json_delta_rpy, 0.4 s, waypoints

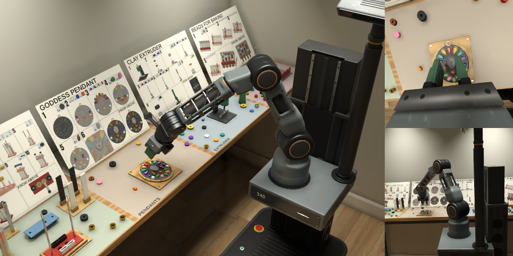R 373 -403 879, 0 -53 -85, -100 1 0, 28. Base. Camera 1348 519 1879, -66 -50 -56, -60 80 0

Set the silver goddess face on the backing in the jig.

{"arm": {"position": {"x": 0.9, "y": 33.6, "z": 46.5}, "rotation": {"roll": 11.4, "pitch": -0.2, "yaw": 0.3}, "grip": 0.80}, "base": {"forward": 0.1, "left": 0.0, "turn_left": 0.0}}
